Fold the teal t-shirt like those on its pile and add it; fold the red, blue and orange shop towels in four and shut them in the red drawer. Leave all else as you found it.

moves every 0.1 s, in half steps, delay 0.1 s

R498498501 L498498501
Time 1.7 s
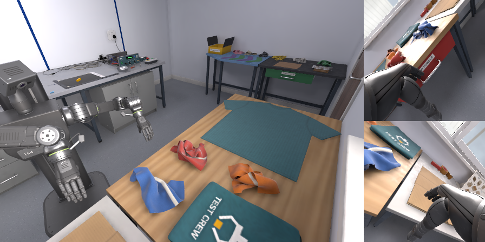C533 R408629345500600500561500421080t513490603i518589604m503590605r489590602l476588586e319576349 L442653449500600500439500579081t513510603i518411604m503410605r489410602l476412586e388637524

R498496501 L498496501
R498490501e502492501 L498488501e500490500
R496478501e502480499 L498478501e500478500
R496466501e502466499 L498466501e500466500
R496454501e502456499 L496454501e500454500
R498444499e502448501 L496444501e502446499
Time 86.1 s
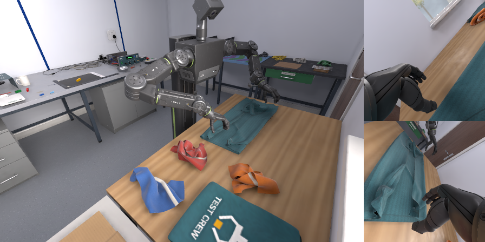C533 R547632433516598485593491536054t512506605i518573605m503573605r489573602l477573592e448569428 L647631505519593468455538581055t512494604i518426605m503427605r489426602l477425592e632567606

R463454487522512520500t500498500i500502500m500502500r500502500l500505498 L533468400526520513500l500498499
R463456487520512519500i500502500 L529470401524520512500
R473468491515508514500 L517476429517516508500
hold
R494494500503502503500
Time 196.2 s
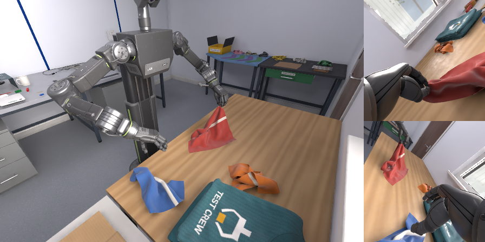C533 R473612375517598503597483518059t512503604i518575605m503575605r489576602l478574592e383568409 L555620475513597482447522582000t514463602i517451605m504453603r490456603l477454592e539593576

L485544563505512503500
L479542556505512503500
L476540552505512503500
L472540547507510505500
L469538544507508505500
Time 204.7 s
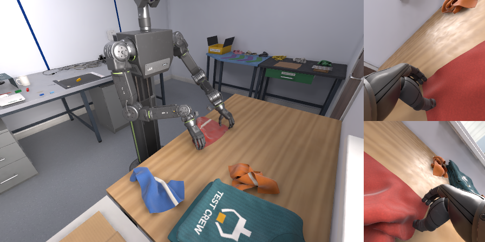C533 R521655429500600500562500422042t512512605i518567605m503568605r489566602l478568593e431616457 L566655472500600500416500555042t513488604i517433605m503433605r490435602l477433592e531604559

Rt501517497i500490499m500494500r500496500l499496499 Lt501483497i500509499m500506500r500504500l500504500
Rm500494500r500494500l500495500 Lt501491498i500507499m500506500r500505500l500505500
Rt500501500m500495500r500493500l500494500 Lt500499500r500506500l500506500
Rt500498501r500496500l500496500 Lt500502501i500501500r500504500
Rt499493502i500502501m500500501r500501500l500501500 Lt499507502i500498501m500500501r500499500l500499500
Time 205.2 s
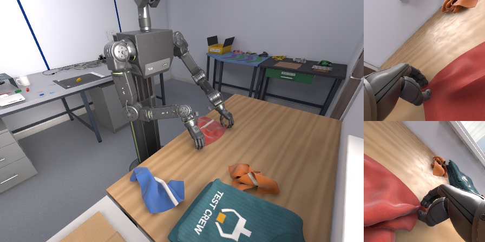C533 R521655429500600499562500422015t514531602i518557604m503560604r489558602l477560592e431616457 L566655472500600499416501555015t514470602i517444604m503440604r490441602l477440592e531605559

Rt499488502i500505501m500503501r500505500l500505500 Lt499512502i500495501m500498501r500495500l500495500
Rt499488502i500506501r500506500l500506500 Lt499512502i500494501m500497501r500495500l500494500
Rt500490501i500506501m500504501 Lt500511501
Rt500493501i500505501 Lt500510501m500497501
Rt500494500 Lt500509501m500497501
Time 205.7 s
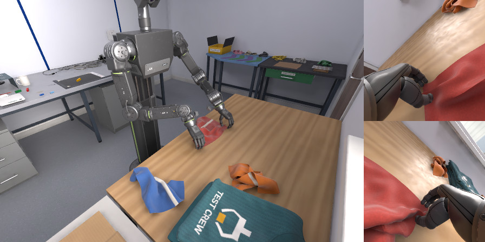C533 R521655429500600499562500422029t512519604i518561605m503561605r489563602l477564592e430616457 L566655472500600500416500555028t513479604i517438605m503439604r490438602l477436592e531604559

Ri500503500m500502500 Lt500508501m500496501
Rt500504500i500498500m500499500r500494500l500494500 Lt500499501i500502500m500499501r500504500l500504500
Rt501513498i500494499m500497499r500493500l500493500 Lt501490499i500505499m500502500r500506500l500506500
Rt502520496i500490498m500495499 Lt502482496i500509498m500504499
Rt502518496i500491498 Lt502481495i500508498m500505499r500503500l500504499
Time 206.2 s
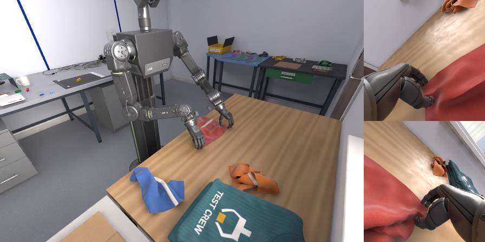C533 R521655429500600500562500422029t512519604i518561605m503561605r489559603l476560592e431616457 L566655472500600500416500555031t512483604i517440605m503439605r490441602l477439592e531604559

Ri500493499m500496500r500498500l500498500 Lt501487497i500507499m500505500r500503500l500503499
Rt500505499m500496500r500497500l500497500 Lt500493498m500504500r500503500l500503500
Rt500503500i500496500r500496500l500496500 Lt500496499i500504499m500503500r500503500l500503500
Rt500501500m500497500r500496500l501496500 Lt500497499i500504499m500503500r500504500l500504500
Rt500502500i500496499m500497500r500496500l501496500
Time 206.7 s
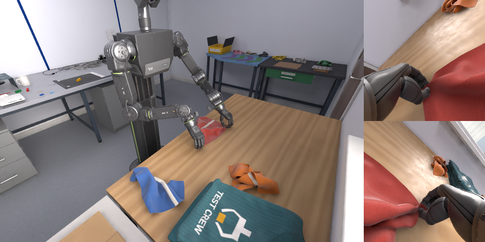C533 R521655429500600500562500422005t514536601i518551604m503555604r489554602l476555592e430616457 L566655472500600500416500555005t514465600i517448604m503446604r490446602l477444592e531605559

Rt500503499i500496499m500497500 Lt500496499i500504499m500503500
Rt500504499i500496499r500498500l500498500 Lt500495499i500505499r500501500l500502500
Rt500506498i500495499m500497500r500498500l500498500 Lt500494499m500503500r500501500
Rt500507497i499494498m500497499 Li500505499r500502500
Rm500497499r500498500l500498500 Lt501493498i500506499m500503500r500502500l500502500
Rt500507497i500494498m500497499 Li500507498m500504499r500502500
Lr500502500l500502500
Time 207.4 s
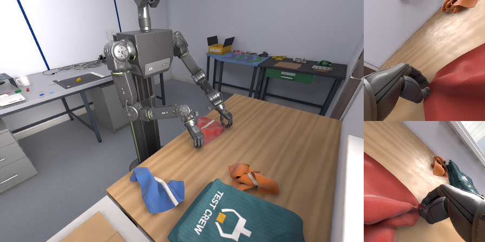C533 R521655429500600500562500422000t514537601i517549604m503551604r489548603l477549592e430616457 L566655472500600500416500555002t514464601i518449604m504449604r490451602l476449592e531605559

Lt500492497i499507498
Rr500499500l500499500
Rt500508497i499494498 Lr500501500l500501500
Li500508498m500504499
Rm500497499
Ri500493498 Lt500491497r500501500
Rt501508497 Li500508497m500504499l501501500
Rr500499500 Lr500501500
Rm501496499l500499500 Lt500490496i500509497m500505499l500501500
Lr500501500l500501500
Ri499493498
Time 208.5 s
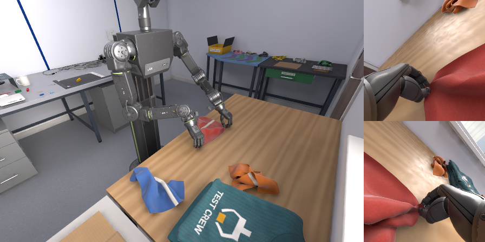C533 R520655429500600500562500422000t514537602i518548604m504550604r489546603l477547592e430616457 L566655472500600499416500555001t514464602i518450605m503450605r490455602l477453592e531604559

Rt500509497m500496499 Ll500501500
Ri500492498
R500494500500498500500i500492497r500499500 L497496500499502498500
R499482498497496497500t501510496m500495498l500499500 L498484501497506497500
R503466497496492495500i499491497r500499500 L498468501498510494500t500489496i499509497
R503454497495490494500l500499500 L500456503496512493500r500501500
R503448497492490494500 L500448503496514493500i499509497m501504498l500501500
